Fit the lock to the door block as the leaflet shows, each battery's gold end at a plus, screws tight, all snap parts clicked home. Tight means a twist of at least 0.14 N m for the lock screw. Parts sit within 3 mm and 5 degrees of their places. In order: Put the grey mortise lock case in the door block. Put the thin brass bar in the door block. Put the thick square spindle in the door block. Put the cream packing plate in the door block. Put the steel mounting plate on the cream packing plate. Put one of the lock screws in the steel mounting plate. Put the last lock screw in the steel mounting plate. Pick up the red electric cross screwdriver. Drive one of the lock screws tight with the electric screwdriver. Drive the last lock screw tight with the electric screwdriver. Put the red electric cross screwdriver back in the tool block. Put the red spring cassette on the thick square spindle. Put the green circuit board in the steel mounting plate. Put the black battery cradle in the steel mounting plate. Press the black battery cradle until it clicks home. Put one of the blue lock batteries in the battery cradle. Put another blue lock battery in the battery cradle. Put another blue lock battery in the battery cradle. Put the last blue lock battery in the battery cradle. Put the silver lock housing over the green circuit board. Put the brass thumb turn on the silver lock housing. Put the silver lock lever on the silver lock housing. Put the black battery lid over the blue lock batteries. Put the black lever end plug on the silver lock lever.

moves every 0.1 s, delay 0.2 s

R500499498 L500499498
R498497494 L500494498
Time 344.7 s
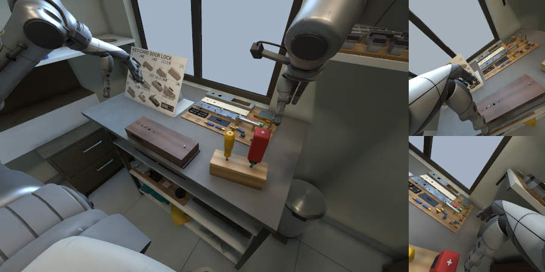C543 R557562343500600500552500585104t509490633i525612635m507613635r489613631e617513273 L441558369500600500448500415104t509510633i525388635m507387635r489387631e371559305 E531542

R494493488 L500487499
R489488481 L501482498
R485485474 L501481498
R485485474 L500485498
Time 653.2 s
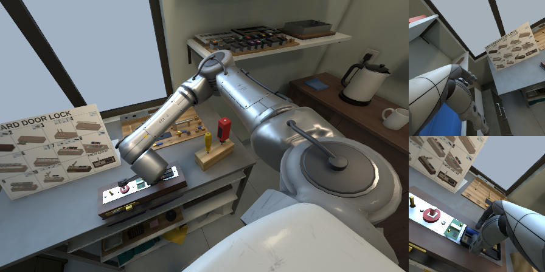C546 R452644333496600499463499593006t517535623i518567624m507547578r489543571e518552364 L350549216500600500563500422104t509510633i525388635m507387635r489387631e385553129 E461546

R508489525499516502500m500500502
R509494528499518502500
R509497529500519502500
R509499528500519501500
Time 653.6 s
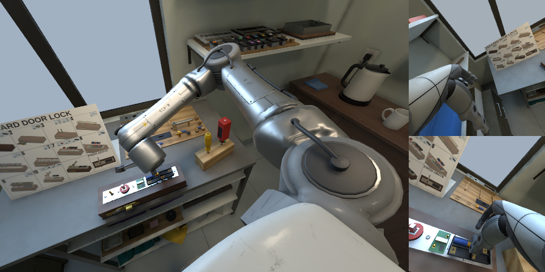C546 R455638342494600499483500598006t517535623i518567624m507547580r489543571e524549366 L350549216500600500563500422104t509510633i525388635m507387635r489387631e385553129 E461546

R509500527500518501500
R509500527501518502500
R509501527501518502500
R509502528501519502500
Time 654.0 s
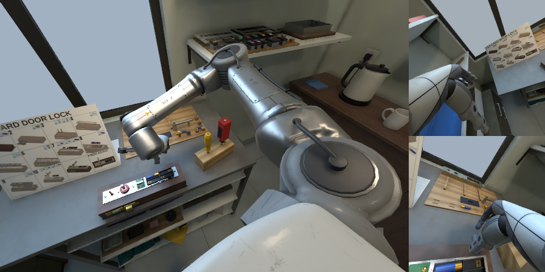C546 R458638354492600501510500599006t517535623i518567624m507547580r489543571e528550366 L350549215500600500563500422104t509510633i525388635m507387635r489387631e385553129 E461546

R508502528501519501500
R509502528501518501500
R508502527501518502500
R509503527501519502500
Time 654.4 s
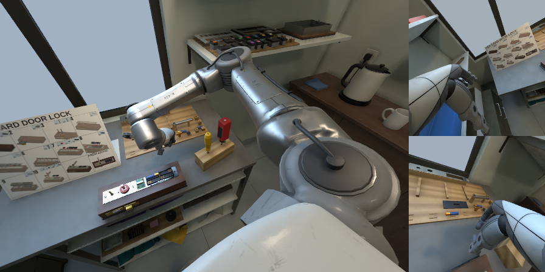C546 R461639366490599504537500593006t517535623i518567624m507547580r489543571e530552367 L350549215500600500563500422104t509510633i525388635m507387635r489387631e385553129 E461546

R509504527501518502500
R509504528501518501500
R508504528502518501500
R508504527502518501500
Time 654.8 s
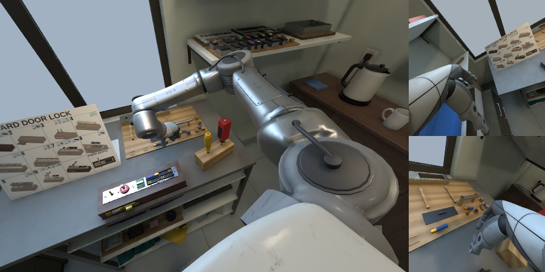C546 R464641378489599508560500580006t517535623i518567624m507547580r489543571e531555367 L350549215500600500563500422104t509510633i525388635m507387635r489387631e385553129 E461546

R509505527502519502500
R509505527502519502500
R508505527502518501500
R508505527502518501500
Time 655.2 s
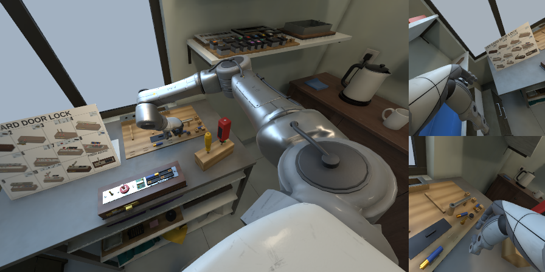C546 R467643390491599513580500560006t517535623i518567624m507547580r489543571e529559366 L350549215500600500563500422104t509510633i525388635m507387635r489387631e385553129 E461546

R508506527502518501500
R508507527502518501500
R508508528502518501500
R508509526502517501500
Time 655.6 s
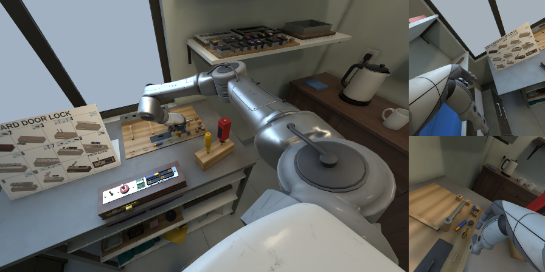C546 R470646402494598517593500536006t517535623i518567624m507547580r489543571e525563365 L350549215500600500563500422104t509510633i525388635m507387635r489387631e385553129 E461546

R507511522502515501500
R506512515502511500500
R503511507
R501507501
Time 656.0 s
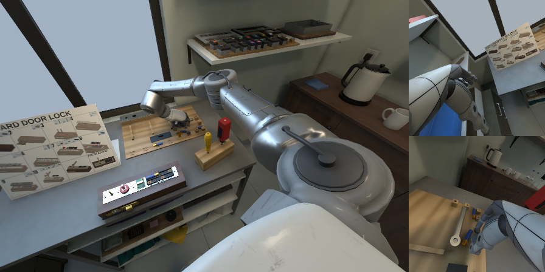C546 R473650412497598520599500513006t517535623i518567624m507547580r489543571e518568362 L350549215500600500563500422104t509510633i525388635m507387635r489387631e385553129 E461546

hold
hold
hold
R501503500500500501500t500499500i500501500
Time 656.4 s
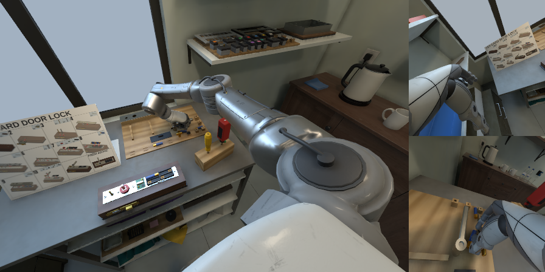C546 R473653413498598521599500511006t517535623i518567624m507547580r489543571e517569361 L350549215500600500563500422104t509510633i525388635m507387635r489387631e385553129 E461546

R501505499500501501500t499495500i499504500
R501504499t499492499i499507499
R501502499t498490499i499510499
R501505499t498489500i499511500
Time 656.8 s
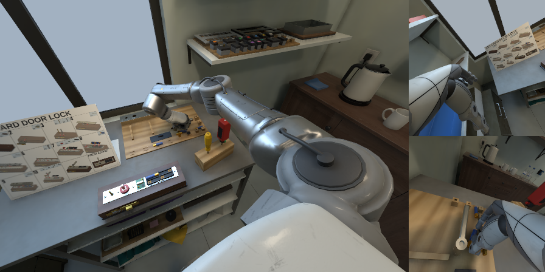C546 R473654413498598521599500510010t517532622i518570624m507547580r489543571e516570361 L350549215500600500563500422104t509510633i525388635m507387635r489387631e385553129 E461546

R501509499t498489503i499511503
R502512500t498491504i499509504
R502512500
R501509499i500502501
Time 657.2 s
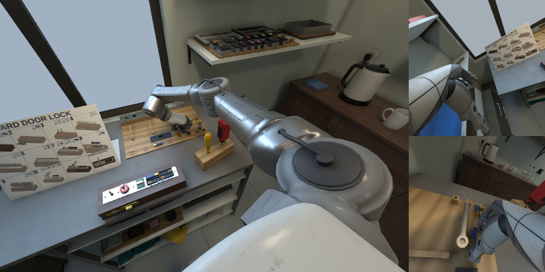C546 R473657413498598521599500510030t514519624i516584626m507547580r489543571e515573360 L350549215500600500563500422104t509510633i525388635m507387635r489387631e385553129 E461546

R501505499
hold
hold
hold
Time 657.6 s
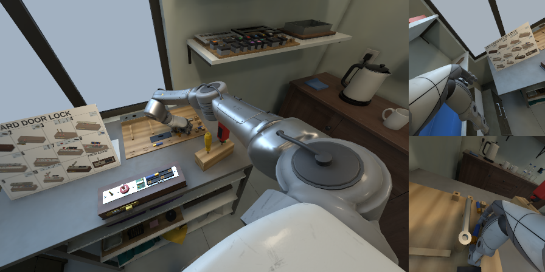C546 R473661413498598521599500510035t514515626i516587627m507547580r489543571e514575359 L350549215500600500563500422104t509510633i525388635m507387635r489387631e385553129 E461546

hold
Rt501502498i500498498
Rt501505496i500495496
hold
Ri500495498
Rt499498503i500499500
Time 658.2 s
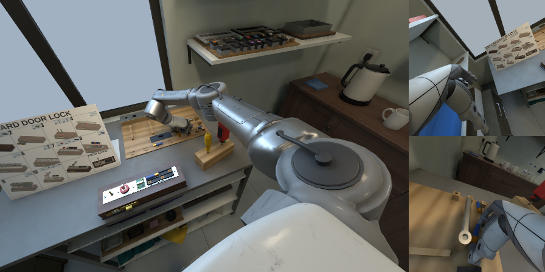C546 R473661413498598521599500510030t514519623i516583624m507547580r489543571e514575359 L350549215500600500563500422104t509510633i525388635m507387635r489387631e385553129 E461546

Rt499502503i500496500m500500498r500500498
Rt500507502i501494499m500500496r500500497
Rt500508500r500500497
Rt500509497i501492498m500500497r500500497
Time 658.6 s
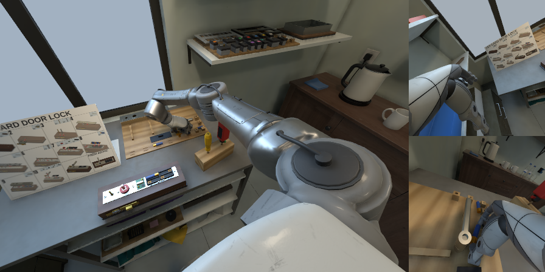C546 R473661413497598521599500510030t514518625i516581624m507547578r489543570e514575359 L350549215500600500563500422104t509510633i525388635m507387635r489387631e385553129 E461546

Rt501509496m500500497r500500497
Rt500508497m500500497r500500497
Rt500508498m500500497r500501497
Rt500508498m500500497r500501497
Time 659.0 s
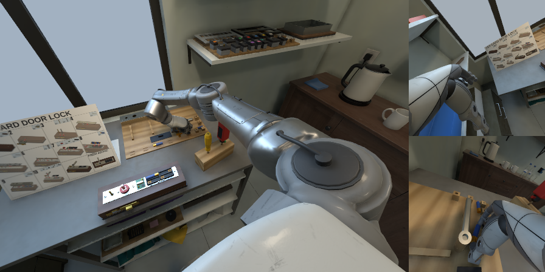C546 R473661413498598521599500510028t514519623i517581624m507547574r489543566e514575359 L350549215500600500563500422104t509510633i525388635m507387635r489387631e385553129 E461546

hold
Rt500508499m500500497r500501497
R501496500t500508499m500500497
R501489500
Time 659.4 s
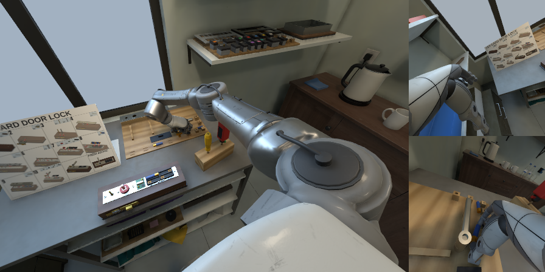C546 R473661413498598521599500510029t514519623i517581624m507548571r489545562e514575359 L350549215500600500563500422104t509510633i525388635m507387635r489387631e385553129 E461546

R503479497500499500500t500508499m500501498r500502499
R506470493500497500500t500508499
R510471484500492500500t500508498
R516482472500486500500t500508498
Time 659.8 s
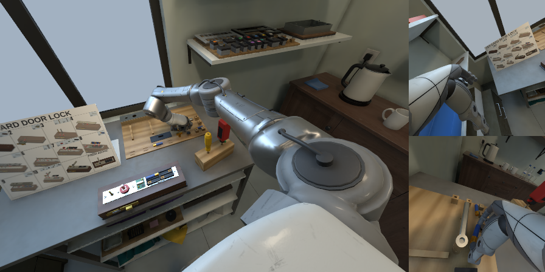C546 R474653412497598521599500512029t514519623i517581624m507548568r489547560e519569362 L350549215500600500563500422104t509510633i525388635m507387635r489387631e385553129 E461546

R520498464500483500500t500508498
R521513462499482500500t500508499
R518522468499485500500t500508499
R513524478499489500500t500508499
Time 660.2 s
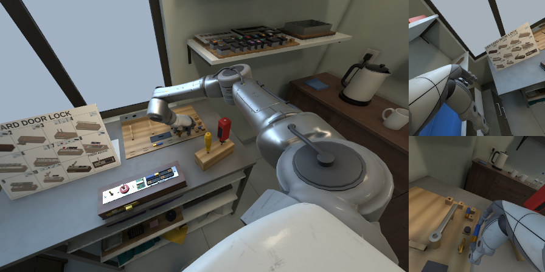C546 R480651399492597521594500535029t514519623i517581624m507549568r489547560e534563366 L350549215500600500563500422104t509510633i525388635m507387635r489387631e385553129 E461546

R507520487499494500500t500508499
R504515494t500508499
R502511498t500508499
R501508500t500508498
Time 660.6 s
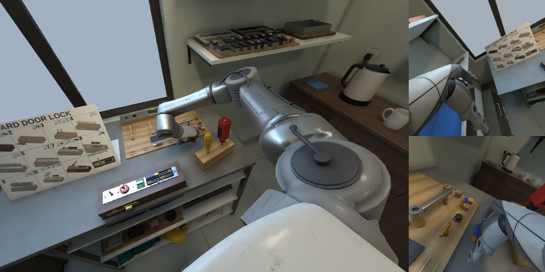C546 R484660392490598519590500544029t514519623i517581624m507549568r489547560e538567366 L350549215500600500563500422104t509510633i525388635m507387635r489387631e385553129 E461546

R501506500t500508498
Rt500508499
R502501500t500508499
Rt500508499
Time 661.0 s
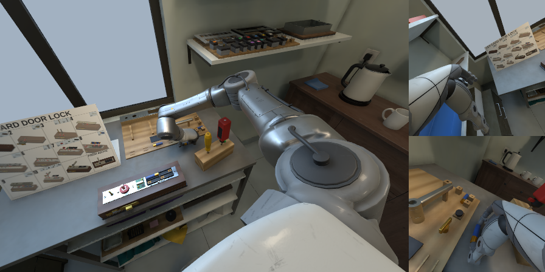C546 R484663392490598519590500544029t514519623i517581624m507549568r489547560e537569365 L350549215500600500563500422104t509510633i525388635m507387635r489387631e385553129 E461546

Rt500508499
Rt500508499
Rt500508499
Rt500504499i501496499
Rt500500499i500499500
Rt500499501i500501500
hold
R501500499t500499502i500501500
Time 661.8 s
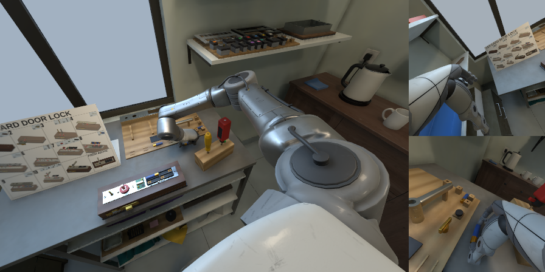C546 R484663392490598519590501544031t514518623i517581624m507549568r489547560e537569365 L350549215500600500563500422104t509510633i525388635m507387635r489387631e385553129 E461546

Rt500499502i500501500
Rt499496505i500505504m500500501
Rt499497504i500506505m500499506r500498505
R501499500t500498501m500498508
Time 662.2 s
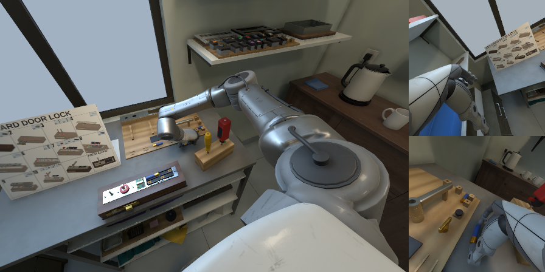C546 R484663392490598519590501544033t514516625i516583624m507549568r489547560e537569365 L350549215500600500563500422104t509510633i525388635m507387635r489387631e385553129 E461546

Rt500498500i500501501m500498508r500499506
R501495500t500498499m500500506r500499506
R501486500t500499500m500501504
R501484500r500498504
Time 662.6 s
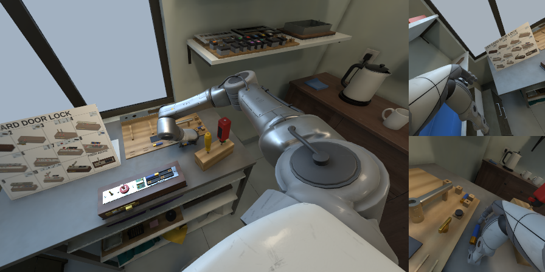C546 R484663392490598519590501544037t513514628i516588629m507546576r489545566e537568366 L350549215500600500563500422104t509510633i525388635m507387635r489387631e385553129 E461546

R501490499t500501500r500499502
Rm499500501
hold
Rm500500501
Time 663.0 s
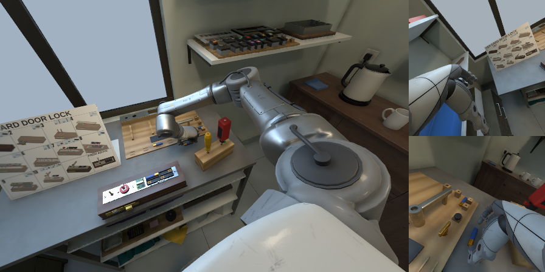C546 R484658392490598519590501544038t513514628i516588629m507547579r489543571e538566366 L350549215500600500563500422104t509510633i525388635m507387635r489387631e385553129 E461546

R501499500499504500500t501503496i500496496
R501497500498511499500t501506495i500493495
R500496500498515499500t502509496i501491496
R499495500498517499500t502509498i501490499
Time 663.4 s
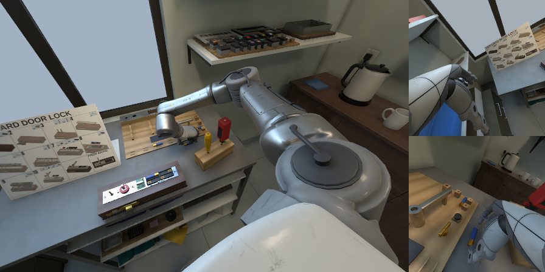C546 R484658392491598518592501540034t514516625i516585626m507547580r489543571e537566366 L350549215500600500563500422104t509510633i525388635m507387635r489387631e385553129 E461546

R500495500498518499500i501490500
R500495499498518500500i501490500
R501496499497518500500t501503500i501494500
R501496500497518500500t501504500i501495500
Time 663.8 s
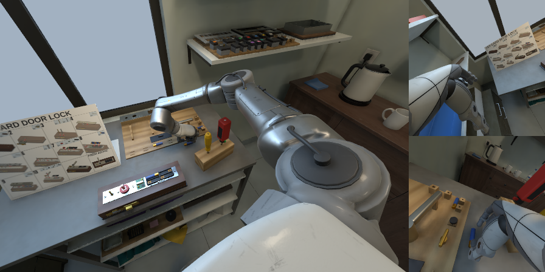C546 R484656392497599517599500516018t516525622i518573624m507547580r489543571e533569365 L350549215500600500563500422104t509510633i525388635m507387635r489387631e385553129 E461546

R501497500498518500500t501504500
R501497500498518500500t501505500
R501496500497517500500t501505500
R501496500497517501500t500501500e491502498
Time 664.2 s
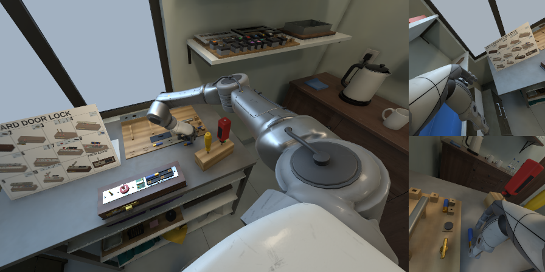C546 R484655392501599514599500489011t516530622i519567624m507547580r489543571e529571364 L350549215500600500563500422104t509510633i525388635m507387635r489387631e385553129 E461546

R501496501498518501500t500503499i500496498m500500499r500500499e491500498
R501496501498518501500t500502500i499500500m499500500r500500501
R501497500498517501500r500500501
R501497500498517501500i500502501r500500501
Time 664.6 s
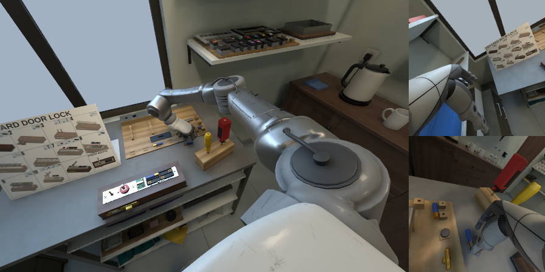C546 R484653392504600509593500463006t517534622i519565623m507547580r489543571e527572363 L350549215500600500563500422104t509510633i525388635m507387635r489387631e385553129 E461546

R501497500498518502500
R501497500498518502500r500500499
R502498500498518502500
R501498500498517502500m501500500
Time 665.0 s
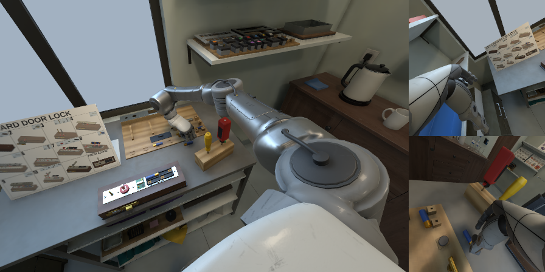C546 R483652392504600505580500441006t517535622i519567624m506547580r489543572e526574363 L350549215500600500563500422104t509510633i525388635m507387635r489387631e385553129 E461546

R502499500499517502500
R501499500499518502500
R502501500499518502500
R501504500499516502500
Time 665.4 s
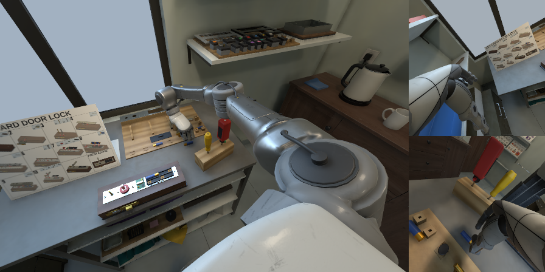C546 R483652392502600502562500422006t517535622i519567624m507547580r489543571e527576362 L350549215500600500563500422104t509510633i525388635m507387635r489387631e385553129 E461546

R502508499499512502500
R502509499
R501507499
hold
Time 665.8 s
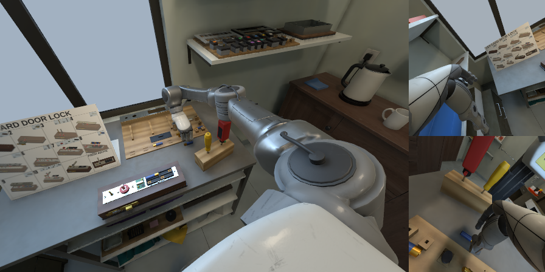C546 R483654392500600500545500411006t517535622i519567624m507547580r489543571e528579361 L350549215500600500563500422104t509510633i525388635m507387635r489387631e385553129 E461546

hold
hold
R502502499
R501506499
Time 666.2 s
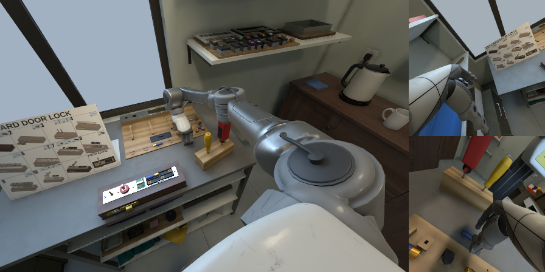C546 R483655392500600500545500411006t517535622i519567624m507547580r489543571e528580361 L350549215500600500563500422104t509510633i525388635m507387635r489387631e385553129 E461546

R501509500
R501511500
R502512499
R502512499
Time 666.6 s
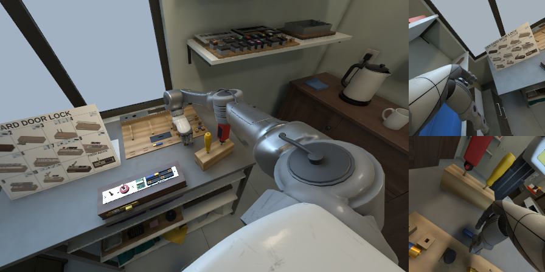C546 R483659392500600500545500411006t517535622i519567624m507547580r489543571e526581360 L350549215500600500563500422104t509510633i525388635m507387635r489387631e385553129 E461546

R502509499
R501505499
hold
hold
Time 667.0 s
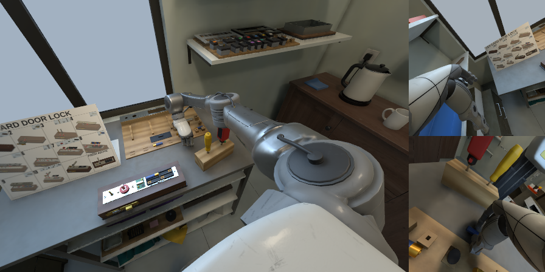C546 R483663392500600500545500411006t517535622i519567624m507547580r489543571e524584359 L350549215500600500563500422104t509510633i525388635m507387635r489387631e385553129 E461546

R501499500
hold
hold
hold
hold
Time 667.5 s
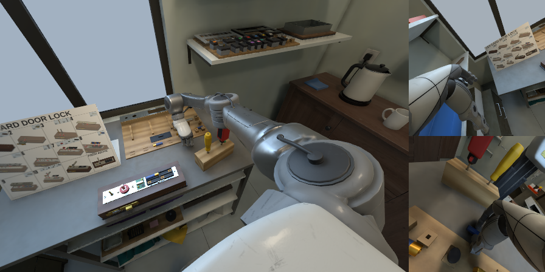C546 R483664392500600500545500411006t517535622i519567624m507547580r489543571e523584359 L350549215500600500563500422104t509510633i525388635m507387635r489387631e385553129 E461546

hold
R501499498
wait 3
Rt500503500i500496500
Rt501505500i500495500
Ri501494500
Rt501505500i501494500
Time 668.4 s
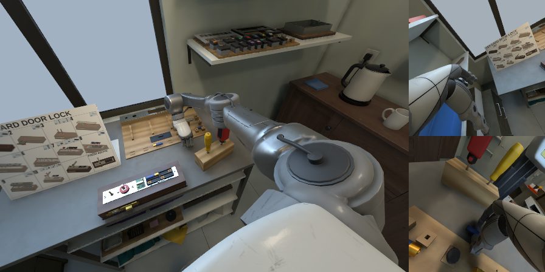C546 R483664391500600500545500411004t517536622i519565624m507547580r489543571e524584359 L350549215500600500563500422104t509510633i525388635m507387635r489387631e385553129 E461546

Rt500502499i500497498
Rt501506497i501494496m500500497r500500498
Rt501508496i501492495r500500497
Rt501508497i501493497m500500496r500500497
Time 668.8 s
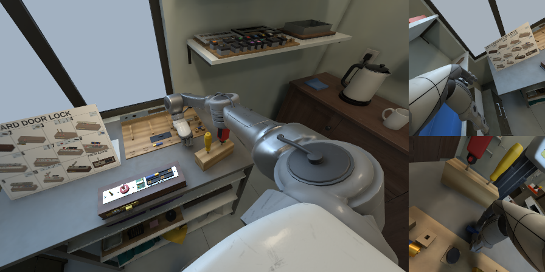C546 R483663392500600500545500411001t518538623i519562624m507547580r489543571e524584359 L350549215500600500563500422104t509510633i525388635m507387635r489387631e385553129 E461546

Rt501509497m500500497r500500497
Rt501509497m500500497r500500497
Rt501509497m500500497r500500497
hold
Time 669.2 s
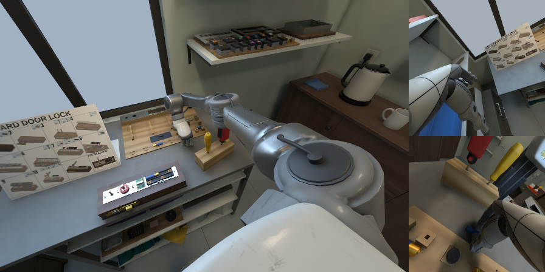C546 R483664391500600500545500411000t518538622i519562624m507547575r489543567e524584359 L350549215500600500563500422104t509510633i525388635m507387635r489387631e385553129 E461546

Rt501509497m500500497r500501497
R502496499
R502489499t501509497m500500497r500501497
R501485497500496501500
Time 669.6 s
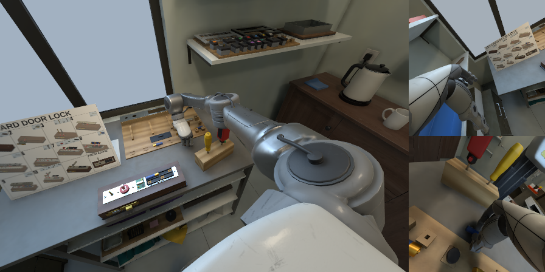C546 R483663391500600500545500411000t518538623i519562624m507548572r489544563e524583359 L350549215500600500563500422104t509510633i525388635m507387635r489387631e385553129 E461546

R500484493500489501500t501508497m500501497r500501498
R498486490499484501500
R497488489499482501500
R497491488498481501500
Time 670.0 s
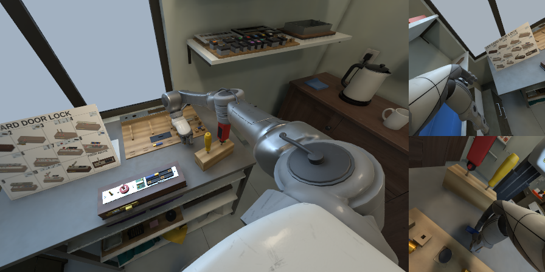C546 R482657389499600500557501418001t518538623i519562624m507548568r489545561e528580361 L350549215500600500563500422104t509510633i525388635m507387635r489387631e385553129 E461546

R498492488498481501500
R497492489499481501500
R497493489499481500500e495489502
R497493488499481500500e493485503
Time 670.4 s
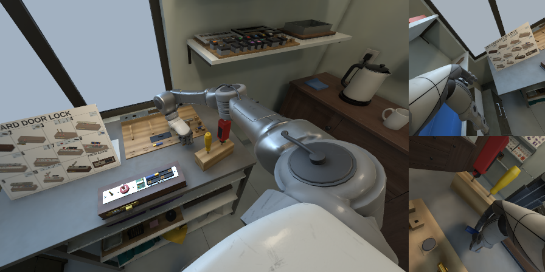C546 R481654384498600498577501437001t518538623i519562624m507548568r489545560e529576363 L350549215500600500563500422104t509510633i525388635m507387635r489387631e385553129 E461546

R497493488499482500500e493483503
R497493489498482501500e495486502
R498493489498482500500e495489501
R498493489498481500500e494488501
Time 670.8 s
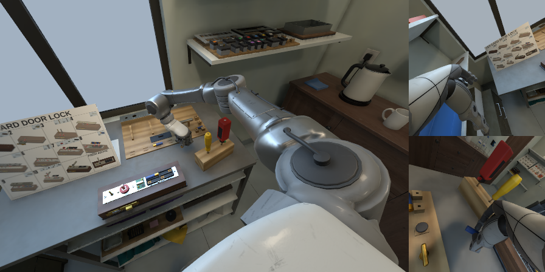C546 R479651379498600496592500460001t518538623i519562624m507548568r489545560e528569364 L350549215500600500563500422104t509510633i525388635m507387635r489387631e385553129 E461546

R497494488498481500500e492485501
R496494489499481500500e491485501
R497494489499482500500e493488501
R497494489498482500500
